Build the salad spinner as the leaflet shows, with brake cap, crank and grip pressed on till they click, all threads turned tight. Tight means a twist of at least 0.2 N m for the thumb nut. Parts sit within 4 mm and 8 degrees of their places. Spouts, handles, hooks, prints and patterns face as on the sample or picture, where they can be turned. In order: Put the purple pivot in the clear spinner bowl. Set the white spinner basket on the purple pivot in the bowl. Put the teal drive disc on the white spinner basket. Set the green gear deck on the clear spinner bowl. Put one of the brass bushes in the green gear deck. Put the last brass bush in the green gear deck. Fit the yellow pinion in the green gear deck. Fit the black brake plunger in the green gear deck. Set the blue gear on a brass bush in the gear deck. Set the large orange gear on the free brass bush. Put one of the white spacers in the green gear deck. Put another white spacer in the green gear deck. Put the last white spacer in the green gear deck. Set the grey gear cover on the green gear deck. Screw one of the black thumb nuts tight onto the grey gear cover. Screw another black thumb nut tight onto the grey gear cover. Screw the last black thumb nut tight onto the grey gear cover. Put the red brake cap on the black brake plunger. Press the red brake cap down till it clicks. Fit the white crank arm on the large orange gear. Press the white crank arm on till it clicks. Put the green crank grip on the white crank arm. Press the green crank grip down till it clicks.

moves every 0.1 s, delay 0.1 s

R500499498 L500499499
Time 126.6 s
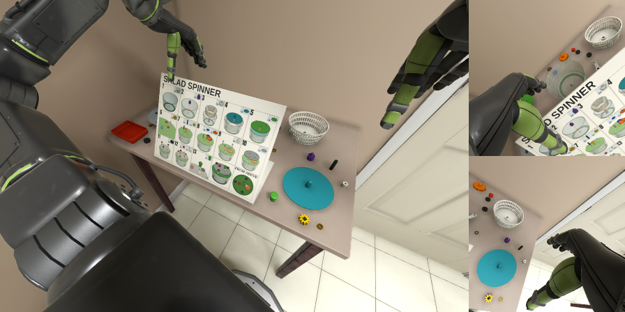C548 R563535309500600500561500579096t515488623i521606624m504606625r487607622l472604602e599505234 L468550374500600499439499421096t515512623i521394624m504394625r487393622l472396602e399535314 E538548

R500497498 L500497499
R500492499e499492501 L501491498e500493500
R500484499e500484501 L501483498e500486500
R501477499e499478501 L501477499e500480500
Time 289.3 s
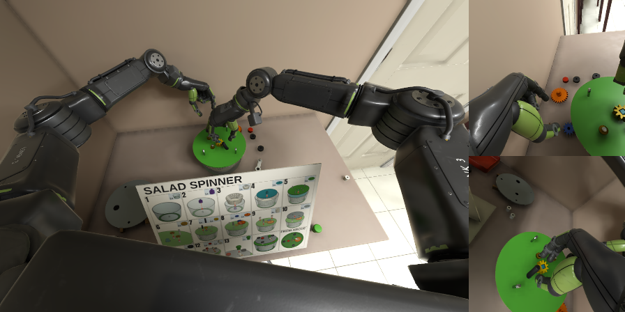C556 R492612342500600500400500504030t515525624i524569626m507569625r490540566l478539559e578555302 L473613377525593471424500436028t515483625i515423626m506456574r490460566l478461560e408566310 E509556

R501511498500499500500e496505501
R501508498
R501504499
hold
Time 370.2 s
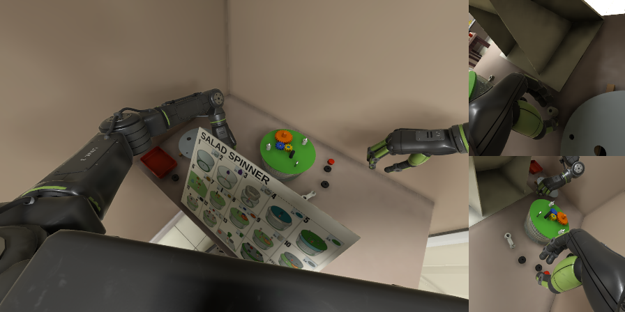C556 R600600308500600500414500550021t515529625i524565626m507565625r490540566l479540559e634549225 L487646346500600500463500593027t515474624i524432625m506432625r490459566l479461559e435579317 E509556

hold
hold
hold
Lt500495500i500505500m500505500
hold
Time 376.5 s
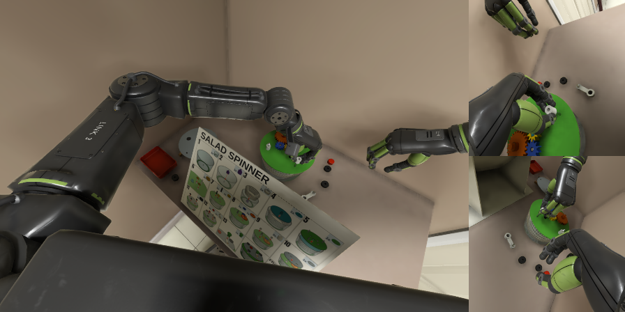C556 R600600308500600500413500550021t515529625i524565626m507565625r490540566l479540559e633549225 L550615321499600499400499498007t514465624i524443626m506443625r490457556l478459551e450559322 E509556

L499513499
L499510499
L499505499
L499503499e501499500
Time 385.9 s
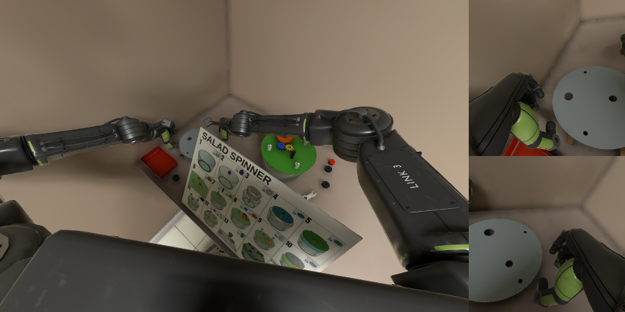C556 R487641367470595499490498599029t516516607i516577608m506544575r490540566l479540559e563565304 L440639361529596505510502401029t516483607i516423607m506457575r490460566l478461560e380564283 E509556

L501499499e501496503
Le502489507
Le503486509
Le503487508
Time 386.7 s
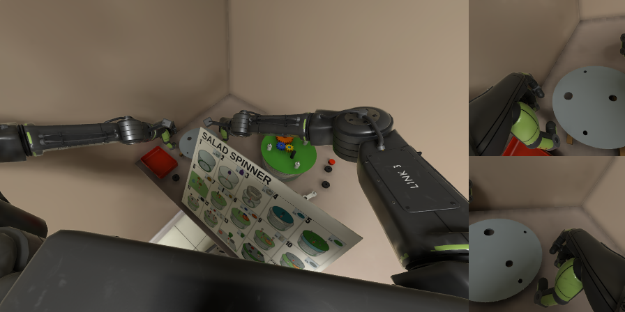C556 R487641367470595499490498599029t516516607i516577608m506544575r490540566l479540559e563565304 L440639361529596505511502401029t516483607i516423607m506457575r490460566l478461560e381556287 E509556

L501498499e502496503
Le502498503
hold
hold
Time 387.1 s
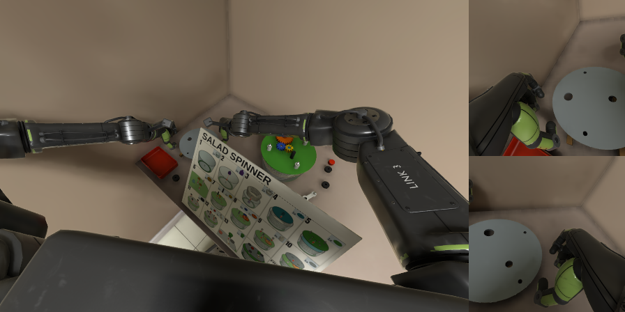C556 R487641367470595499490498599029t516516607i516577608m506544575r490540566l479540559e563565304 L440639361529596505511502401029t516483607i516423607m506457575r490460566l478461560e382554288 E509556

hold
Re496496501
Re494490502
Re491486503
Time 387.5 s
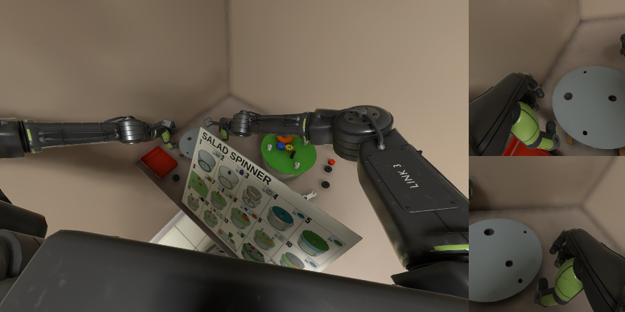C556 R487641367470595499490498599029t516516607i516577608m506544575r490540566l479540559e562565304 L440639361529596505511502401029t516483607i516423607m506457575r490460566l478461560e382554288 E509556

hold
hold
hold
hold
R501503499 L501504499
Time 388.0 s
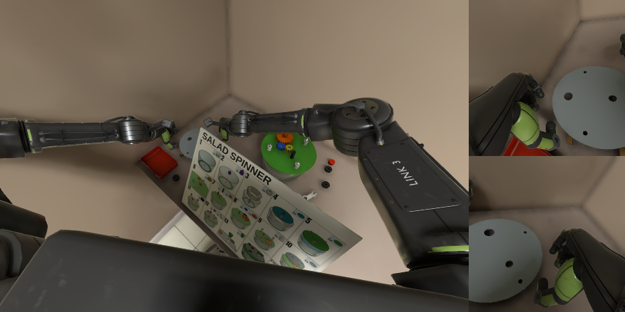C556 R487641367470595499490498599029t516516607i516577608m506544575r490540566l479540559e561561305 L440640361529596505511502401029t516483607i516423607m506457575r490460566l478461560e382554288 E509556

R501508500 L500510499
R500514501e496520497 L499518500
R500518502e496526495 L499523501
R501519501e496526494 L500523500
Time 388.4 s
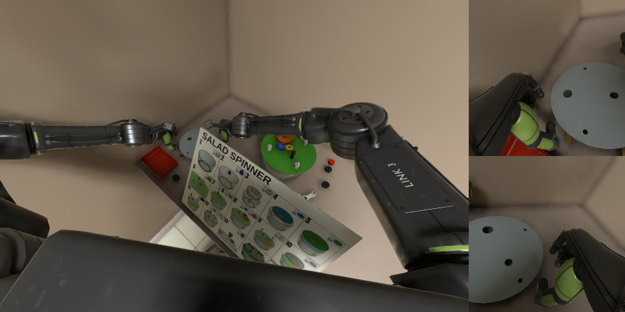C556 R487644368470595499489498599029t516516607i516577608m506544575r490540566l479540559e560565305 L440644361529596505510502401029t516483607i516423607m506457575r490460566l478461560e383556290 E509556

R500515500e496522494 L501518499
R501510499e497516495 L501512499
R501505498e498510497 L501506499
Re499506498
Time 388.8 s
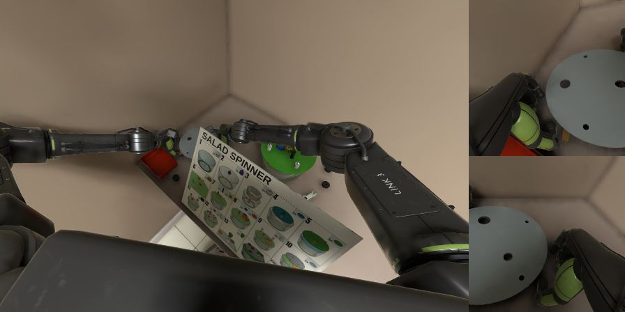C556 R487651368470595499489498599029t516516607i516577608m506544575r490540566l479540559e559574302 L440652362529596505511502401029t516483607i516423607m506457575r490460566l478461560e385561291 E509556

hold
Rt500499500
hold
R500501499t500499500 Lt500502500
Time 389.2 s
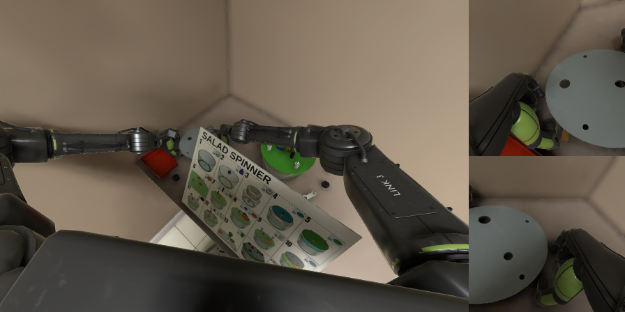C556 R487652369470595499490498599028t516517607i516577608m506544575r490540566l479540559e559575303 L440652362529596505511502401028t516483607i516423607m506457575r490460566l478461560e385561292 E509556

R498500499 L503500499
R495499499e496505498 L506498499t499502500
R493498498e495507498 L509498499
R494498497t500499500e495507498 L508498499
R495498498e495507498 L507499499
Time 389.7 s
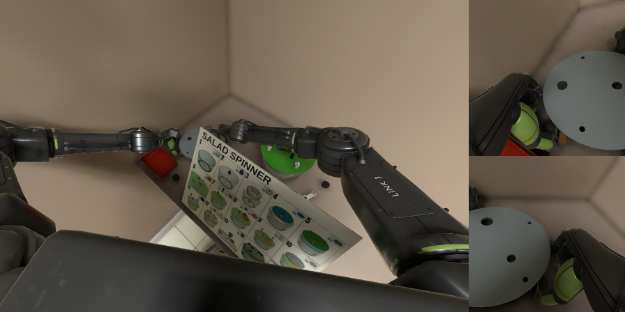C556 R485652368470596498489498599029t516517607i516577608m506544575r490540566l479540559e558576302 L442652362529596505511502401029t515484607i516423607m506457575r490460566l478461560e386561292 E509556

R495499498e494507498 L507499499
R496499498e495506498 L505499499t501501500
R497498498e496506498 L504499500
Re498506498 L502498500
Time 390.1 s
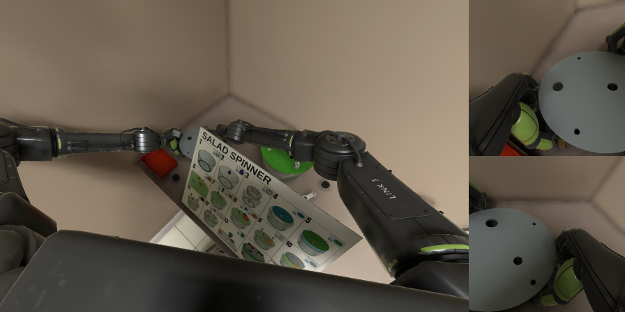C556 R483651368470596498489498599029t516516607i516577608m506544575r490540566l479540559e557579301 L444652362529596505511502401029t515484607i516422608m506457575r490460566l478461560e387562293 E509556

R500496499m500500499 L502496499t501500500i500501500
R500490499e501504498 L502490499
R501483499e504504498 L503483500
R503476498500502500500t501500500e508501499 L505476501501502500500t500499500
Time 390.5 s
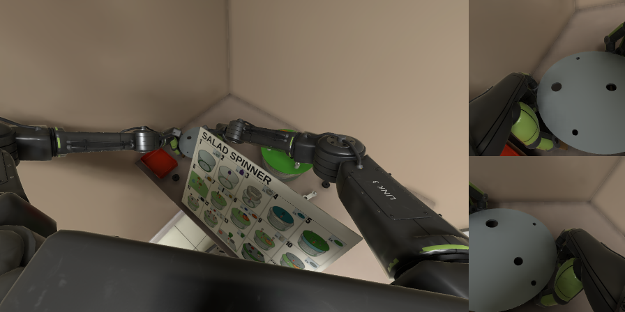C556 R483650368470596499490498599029t516516607i516577608m506544574r490540566l479540559e558581300 L444651362529596505511502401030t516484607i516423608m506457575r490460566l478461560e386561293 E509556

R507470499500503500500 L508470503500504500500m500499499
R512466500500505500500m500500501 L513465508500506500500e503479506
R518465502500507500500 L519464512500507500500e508476512
R523466503500509500500 L524466515500509500500
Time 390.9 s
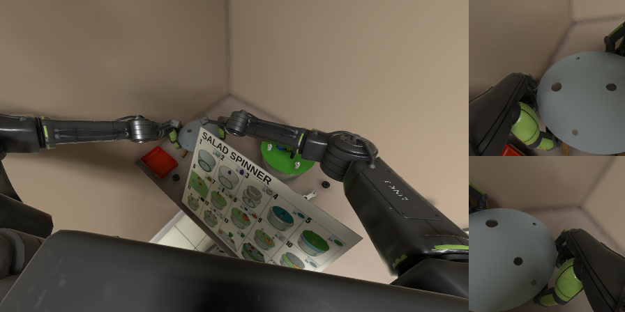C556 R485639368471596500494498600029t516516607i516577608m506544574r490540566l479540559e564579300 L447640364529595503506502400029t516483607i516423608m506456574r490460566l478461560e386554293 E509556

R526469502500510500500 L527469515500510500500m501500501e514485515
R527471502500510500500 L529470515501510500500
R526474502500509500500 L529474514500510500500m500501501e517489516
R526476501500509500500 L529476512500509500500e517491515
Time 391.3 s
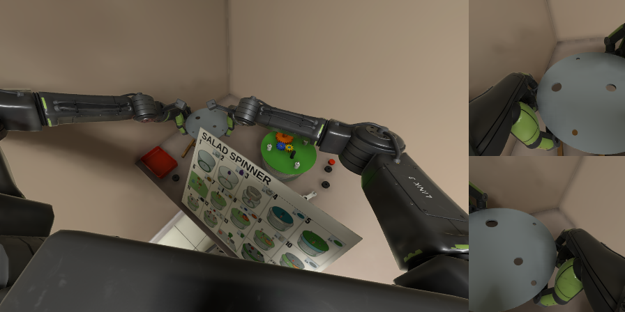C556 R496626370471596504508498600029t516516607i516577608m506543574r490540566l479540559e572573301 L457627370530595500492502400029t516483607i516423608m507456574r490460566l478461560e391547299 E509556

R526477500500509499500 L529478510500509500500e518492515
R526478497500508499500 L530478508501509500500e520489515
R527477495500508500500 L531478506501509500500e520489514
R529479491500509500500 L534479502500509501500
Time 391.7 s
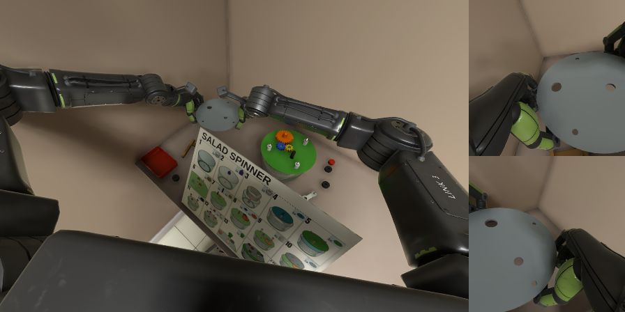C556 R507617370472596508521498598029t516516607i516577608m506543574r490540566l479540559e580569299 L469618376530595496479502402029t516483607i516423608m506457574r490460566l478461560e398542305 E509556

R531478489500510500500 L537479500500510501500i500500499
R533482486500510500500t500501500e524489491 L540483497500510500500
R534486483499510500500 L542487495500510500500
R535490479499511500500 L543491492501511500500m500499501
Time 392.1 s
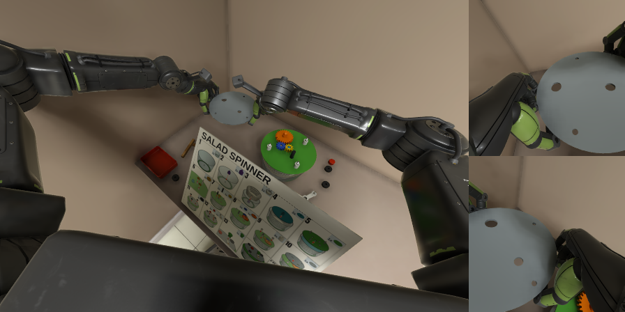C556 R520609366473595512534497594029t516516607i516577608m506543574r490540566l479540559e590565296 L483610377529595491466502406029t516483607i516423607m506457574r490460566l478461560e406539310 E509556

R536494477500511500500m500500501 L544495489501511500500i500500501
R535497475500511500500 L544498486500511500500e527501512
R534499473499511500500 L543500483500511500500
R532500471499510499500t501500500e524498481 L543501481500511500500
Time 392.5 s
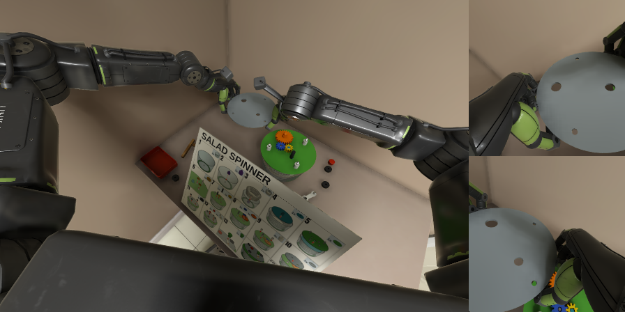C556 R535607357475595517549498587029t516517607i516577608m506543574r490540566l479540559e602565289 L501607373527595487451502413029t516483607i516422608m506456575r490460566l478461560e416539316 E509556

R531501470500510499500e521498481 L542503480500511500500
R529502469500511500500t501499500e522499479 L540504478500511500500
R527504467499511500500 L539505476500511500500
R525506467499510500500e517499480 L537507475501511500500m500501500
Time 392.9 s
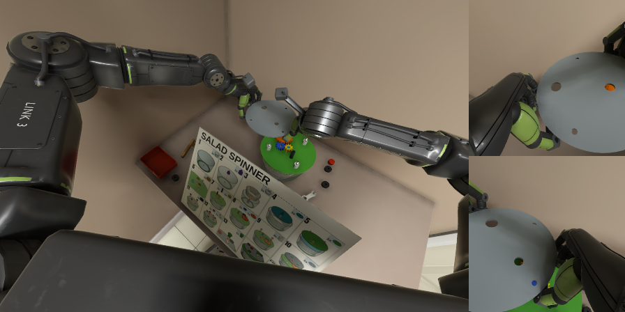C556 R549608344478595520562498578029t516517607i516577608m506543574r490540566l479540559e612565280 L518608366525595483438502422029t516483607i516422608m506456575r490460566l478461560e427540319 E509556

R522510468500510500500t500500499e515499481 L535511475501511500500
R517512473500509499500 L529514478500509500500i500501499
R512514479499507499500 L522515482500507500500
R506512487499504500500 L513514487500505500500
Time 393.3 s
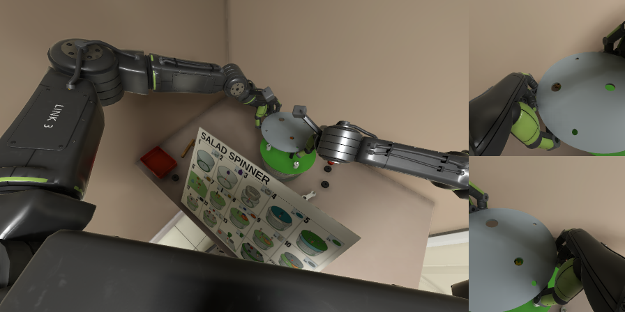C556 R559612331481595524573498568029t516517607i516577608m506543574r490540566l479540559e618565271 L532613357521596480427502432029t516483607i516422608m506457574r490460566l478461560e436544322 E509556

R502509494500503500500 L507511492i500501500
R499504498 L503506495
hold
Lm500499501
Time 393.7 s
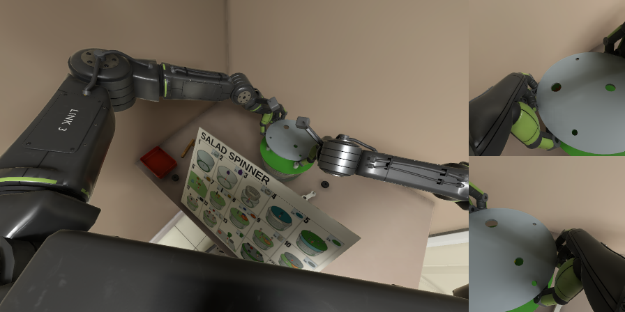C556 R562617327482595524576498565029t516517607i516577608m506543574r490540566l479540559e620567268 L536617354521595479424502435028t516483607i516423607m506457574r490460566l478461560e439548322 E509556

Rt500499500m500501500
R498499500
R500501498 L499502497
R501503496m500500501 L497504498500501500500
R500505495499500500500 L497507498
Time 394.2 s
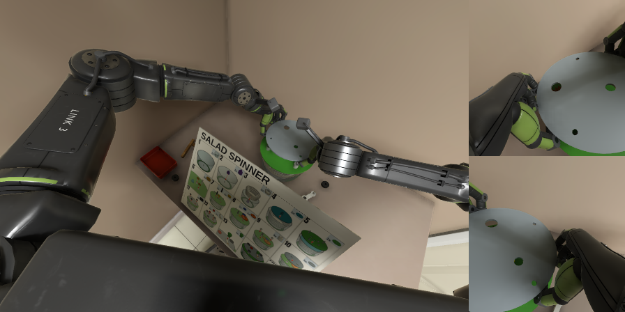C556 R562617327482595524576498565030t516516607i516577608m506544574r490540566l479540559e620568268 L536618354521595478424502435029t516483607i516423607m506456574r490460566l478461560e439548322 E509556

R499507495 L498508498i499500500
R499506496 L499507498500500500500i500499500
R499504497 L499505498
Lm500500499
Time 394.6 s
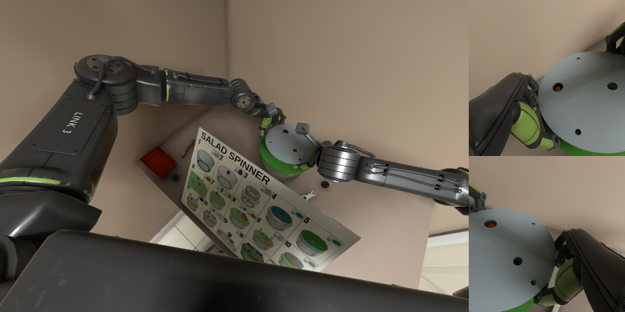C556 R562620326482596523576498565030t516516607i516577608m506544575r490540566l479540559e620569267 L535621354521595478424501435029t516483607i516423607m506456575r490460566l478461560e440550322 E509556

hold
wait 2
Rt501500500 L498499499
R498499500 L497499499
L496499498
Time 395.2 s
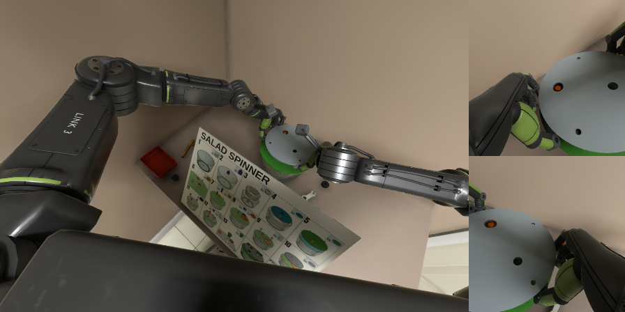C556 R562621325482596523576498565030t516516607i516577608m506544575r490540566l479540559e620569267 L535622354520595478424501435029t516483607i516422607m506456574r490460566l478461560e440551322 E509556

R498499499
hold
Rt500501499 L499499499
hold
R499498499500501500500 L500498500
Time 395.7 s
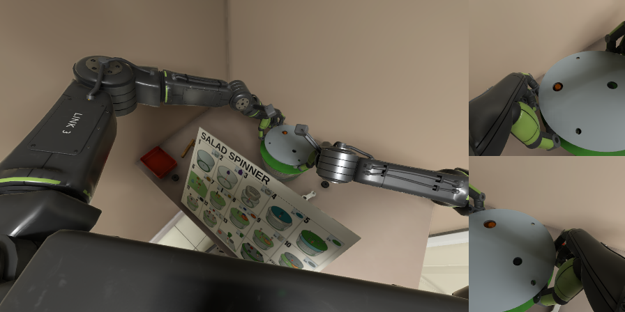C556 R562621325482596523576498565029t516517607i516577608m506544575r490540566l479540559e620569267 L535622353520595478424501435029t516483607i516422607m506456574r490460566l478461560e439551322 E509556

R500498499 L500497501501501500500i500501500
R500499499501502500500 L500497502501502500500
R500499499t499499500 L500498501501502500500
L500498500
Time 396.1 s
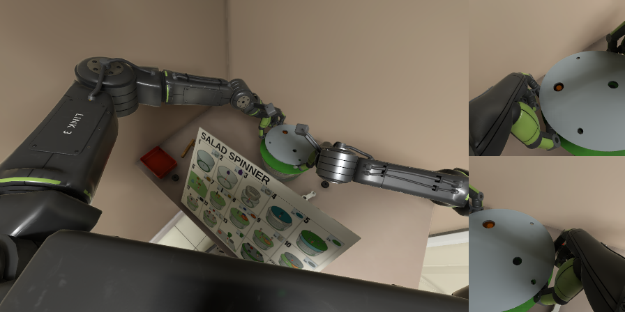C556 R562621325483595524578498563028t516518606i516577608m506544575r490540566l479540559e620570267 L535621354520596478423502437029t516483607i516423608m506456574r490460566l478461560e439551322 E509556

hold
Rt500499500
hold
R499498499500501500500
R498499499t501499500 L500499500501501500500i500499500
R497500499501502500500 L500499501501502500500
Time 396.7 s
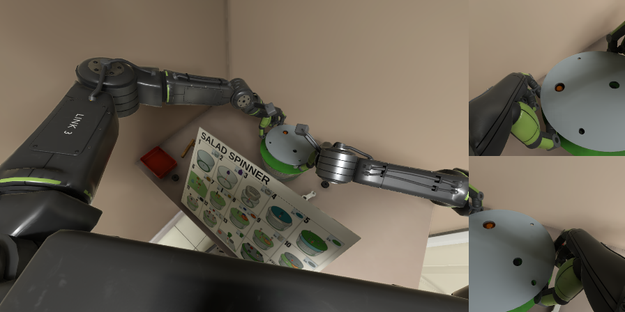C556 R562621325483595525578498563029t515516607i516577608m506544575r490540566l479540559e620570267 L535621355520596479422502437029t516483607i516423608m506456574r490460566l478461560e439552322 E509556

R497501499 L500501501501502500500
R498502499501501500500 L499502500
R499504499 L499503499
R499504499 L499504498
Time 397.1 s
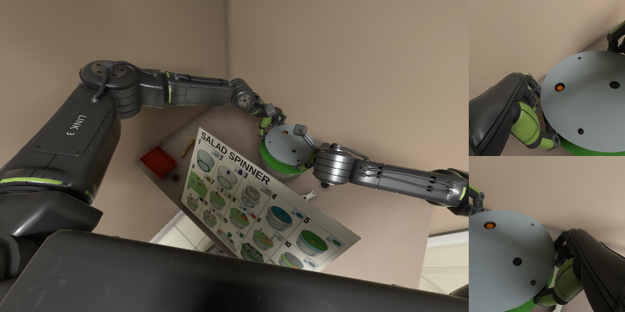C556 R562622325483595526579497561030t516516607i516577608m506544575r490540566l479540559e619571268 L536622355519596479421503439029t516483607i516422608m506456574r490460566l478461560e440553322 E509556

R499504499e499499502 L499504498e503502500
R499504500 L499503499i500501500e502502500
R499502500 L499502500e502502500
R499501499
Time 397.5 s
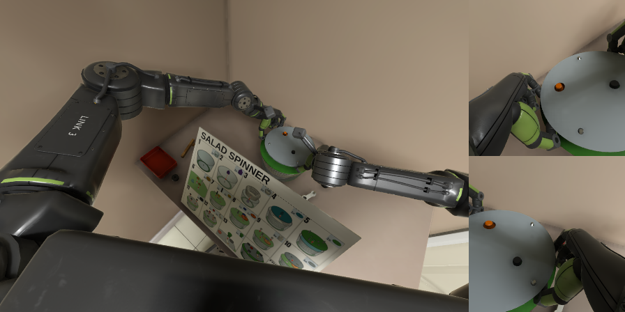C556 R562624326483595526579497561030t516516607i516577608m506544575r490540566l479540559e619571268 L536624355519596479421503439029t516483607i516422608m506456574r490460566l478461560e441553322 E509556

Rt500501500 L499500498
R499500498 L499500497
L499500498
R500500499 L498500500
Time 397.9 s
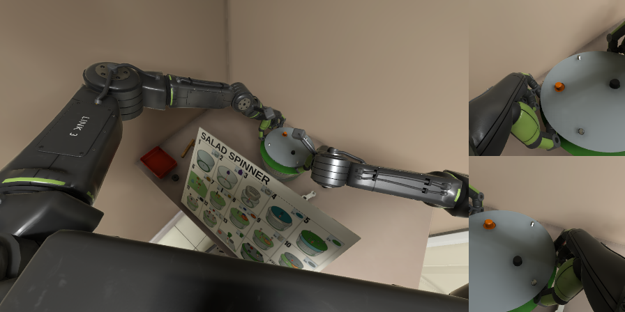C556 R562625325483595526579497561029t516517607i516577608m506544575r490540566l479540559e619571268 L536625355519596479421503439029t516483607i516423608m506456574r490460566l478461560e441554322 E509556

R500500499 L498500501
R500500498 L498500501
R500500497 L498500500
L498499499
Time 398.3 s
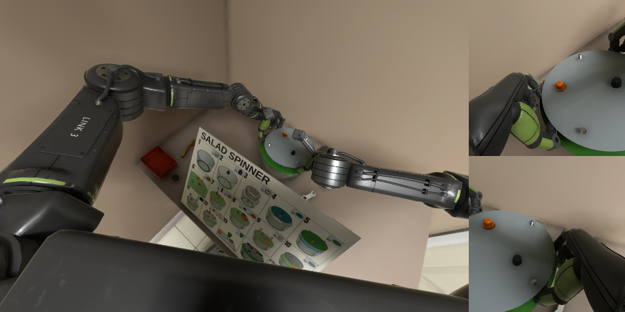C556 R562625325483595526579497561029t516517607i516577608m506544575r490540566l479540559e619572268 L535626356519596479421503439029t516483607i516423608m506456574r490460566l478461560e441554322 E509556

Rt500499500
Rt499499500
hold
R500499498 L498499501
R502499496 L496499503
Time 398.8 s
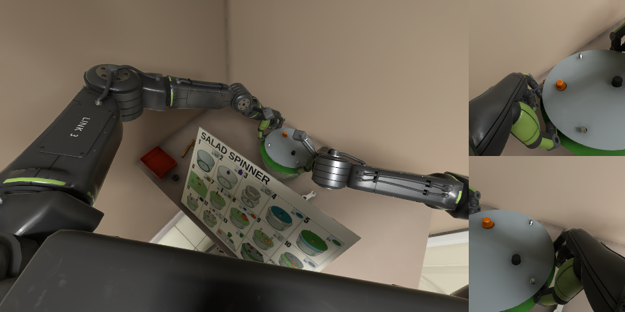C556 R562625325483595526579497561029t516517607i516577608m506544575r490540566l479540559e619572267 L535626356519596479421503439029t516483607i516423608m506456574r490460566l478461560e441555322 E509556

R504499493 L494499505
R505499491 L493498506
R503496493 L495495504
R501491497 L497491501
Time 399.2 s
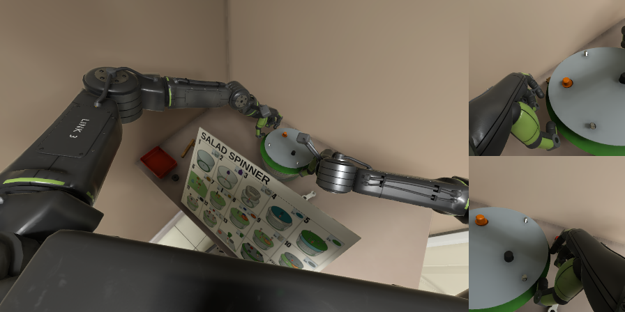C556 R564625322483595526579497561029t516516607i516577608m506544575r490540566l479540559e621571265 L533625358519596479421503439029t516483607i516423608m506456574r490460566l478461560e440556322 E509556

R500482499 L499482500
R499473500 L499473499
R499472500 L499472499
R499477499 L499478499e498488500
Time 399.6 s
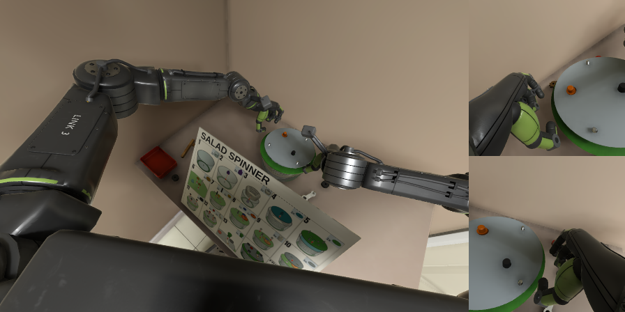C556 R564617322483595526579497561030t516516607i516577608m506544575r490540566l479540559e622568264 L533617359519596480421503439029t516483607i516423608m506456574r490460566l478461560e438552322 E509556

R499486499 L499486498e500492500
Re500496502 Le500497500
L499499499
hold
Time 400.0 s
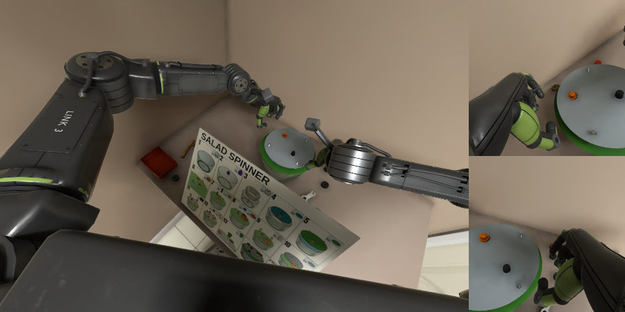C556 R564613322483595526579497561030t516516607i516577608m506544575r490540566l479540559e622565265 L533613359519596479421503439029t516483607i516423608m506456574r490460566l478461560e437548322 E509556

hold
hold
Li500499501
Lt501503505i500495507m500500507
Lt501511513i502486515m499496526
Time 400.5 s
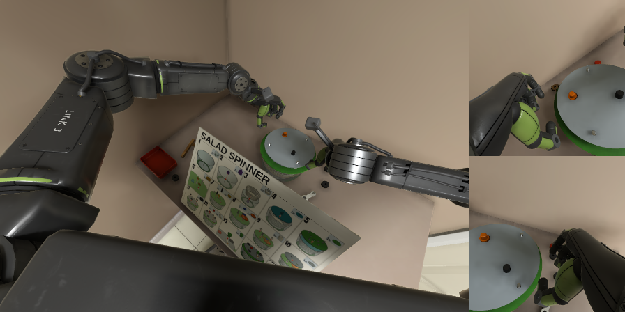C556 R564612322483595526579497561030t516516607i516577608m506544575r490540566l479540559e622565265 L533613359519596479421503439029t516484607i516422609m506456574r490460566l478461560e437548322 E509556

Lt502520516i506478515m499472545
Lt499524510i506480508m498448540
Lt500516503i505491502m498448522
Lt497508499i503496499m503465504
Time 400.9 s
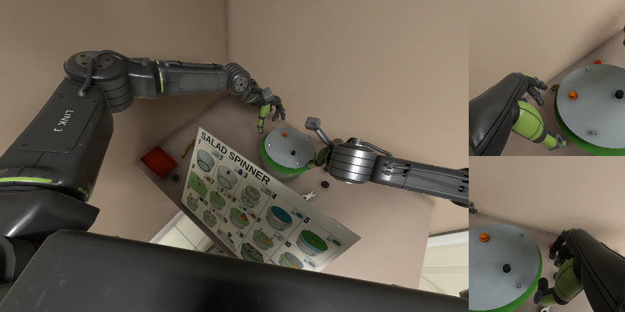C556 R564612322483595526579497561030t516516607i516577608m506544575r490540566l479540559e622565265 L533613359519596479421503439085t517507624i522396625m504418624r490460566l478461560e437548322 E509556

Lt498503499
Lm502494499
hold
R499496501500499499500 L497495498t500485502i500508500m500512501
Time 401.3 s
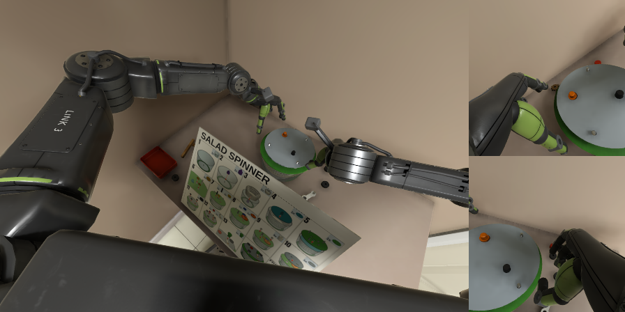C556 R564612322483595526579497561030t516516607i516577608m506544575r490540566l479540559e622565265 L533613359519596479421503439096t515512623i523398626m506394625r490460566l478461560e437549322 E509556

R501492504499497499500 L494489497501500500500t500483502i500509500
R504487509498493498500 L488482494501500501500t500486500i500509499m500512500
R509483517497489497500 L478474489502500502500t500491499i500509499m500511499
R514483524496487496500 L467472485503500502500t500489500i500511500m500512500e468474491
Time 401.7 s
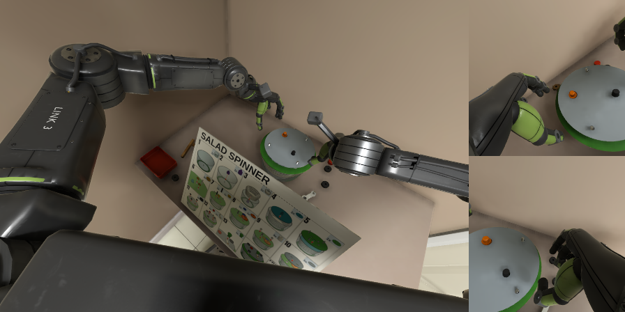C556 R566609325483596523575497567030t516516607i516577608m506544575r490540566l479540559e623563264 L529608357518596481421503439072t515495625i523409625m506408625r490460566l478461560e434546322 E509556

R519487528495486496500 L458477483503499502500t500486500i500512500m500512500e461476487
R523493528496485495500 L452485482502499502500i500512500m500512500e458484484
R527496524497485495500 L450493483502500503500t500496500i500502500m500502500r500500499e456492481
R531498516497486495500 L449500485502500503500t501481496i499509499m500510498r500500498l501500498e457498479
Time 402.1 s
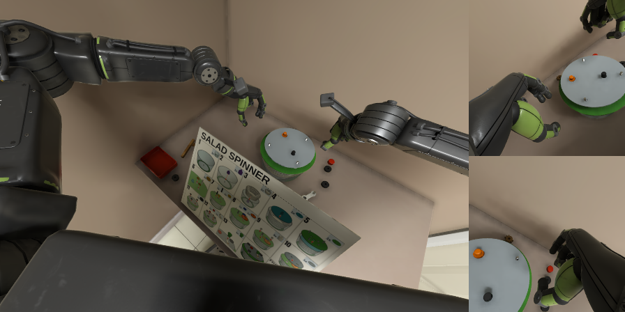C556 R575605337486598513558498581030t516516607i516577608m506544575r490540566l479540559e626558261 L511599351515598485421503438043t515481624i523424625m506423625r490460566l478461560e418536316 E509556

R534500505497486495500 L448506487502500503500t500499500i500502500m500502500r499500500l501500500e458502477
R535501494497485494500 L448510488502500503500t501481495i499513498m500512497r500500499l500500499
R534503484497484494500 L449513489503500503500t499508502i501499501m500499501r500500501l500500501
R531505476497483494500 L450515489502499503500
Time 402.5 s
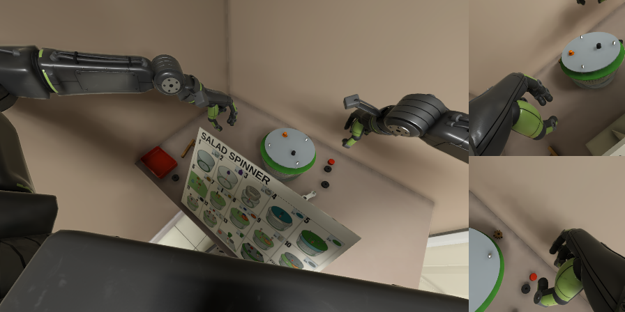C556 R590605337491600505539499592030t516516607i516577608m506544575r490540566l479540559e630555252 L489603345512599489422502438021t516468622i523432624m506432624r490460565l479461559e400536306 E509556

R527507471498484494500 L451516487502499503500i501495501
R521507473499487494500 L454519483503500503500t500504500e471510469
R514505480499490496500 L457521478503500503500
R507503488499494498500 L460523475502500503500
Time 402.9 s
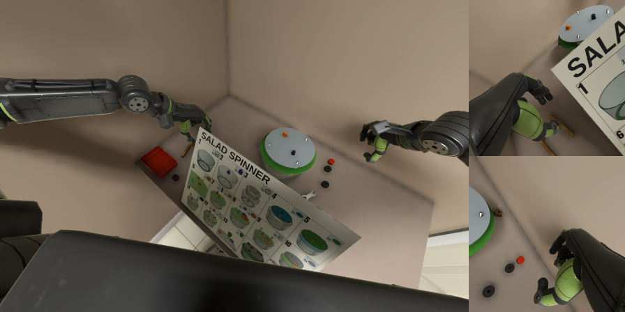C556 R601608327499600501519499598030t516516607i516577608m506544575r490540566l479540559e634553236 L469610340508599493422502438037t515479625i524427626m506427625r490460566l479461560e385541293 E509556

R502501495 L462527473502499503500
L465530474502499503500
L467533476502500503500
R500499499 L471536479502500503500
